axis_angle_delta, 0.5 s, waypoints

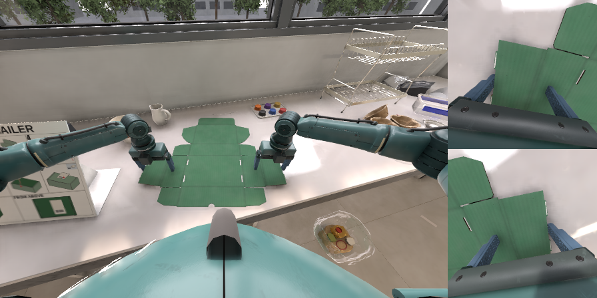R 470 -180 854, 1 3 -100, 0 -100 -3, 101. L 469 263 844, 0 -3 -100, 1 -100 3, 102. Base. Head 0 46. Camera 108 1 1325, 70 0 -72, 0 -100 0

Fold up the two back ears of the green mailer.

right position: 0.4 -1.5 4.7; rotation: 0.98 0.11 0.16 0.8; gripper: 10.0
left position: 0.3 -4.8 -0.4; rotation: -0.93 0.18 -0.31 1.7; gripper: 10.0
base: 0.0 0.0 -0.1
